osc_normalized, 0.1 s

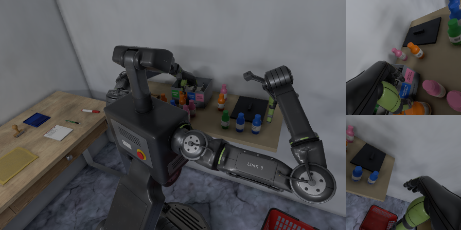R 364 -340 263, 1 0 -100, 100 0 1, 96, tips 15 -12 123, 21 106 124, 4 106 125, -13 107 122, -28 104 102. L 460 159 142, 4 8 -100, -88 48 0, 26, tips 15 -18 124, 15 -75 125, 6 -44 74, -10 -40 66, -22 -39 58. Base. Camera -358 -537 797, 55 58 -60, 66 -74 -10

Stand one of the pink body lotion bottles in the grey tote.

[0.000, 0.000, 0.000, 0.000, 0.000, 0.000, -1.00, 0.000, 0.000, 0.000, 0.000, 0.000, 0.000, 0.000, 0.000, 0.000, 0.000, 0.000, 0.000, 0.000, 0.000, 0.000, -0.039, -0.051, -0.038, -0.026, 0.012, 0.007, 0.45, 0.000, 0.000, 0.000, 0.000, 0.000, 0.000, 0.000, 0.000, 0.000, 0.000, 0.000, 0.000, 0.000, 0.000, 0.000, 0.000, 0.000, 0.000]
